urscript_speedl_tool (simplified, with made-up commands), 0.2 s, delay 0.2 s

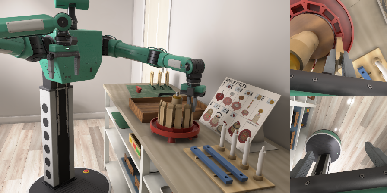R -324 209 1100, 0 100 0, -64 0 -77, 110. L 243 381 1243, 2 100 1, 89 -1 -46, 13. Base. Camera 530, 1 26 97, 100 -5 0

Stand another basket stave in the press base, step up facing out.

right: speedl(in_tool([0.000, 0.000, 0.000, 0.00, 0.00, 0.00]), a=5)
right: rq_move(0)
left: speedl(in_tool([0.001, 0.002, 0.001, -0.01, 0.01, 0.00]), a=5)
left: rq_move(155)
set_base([0.000, 0.000, 0.00])
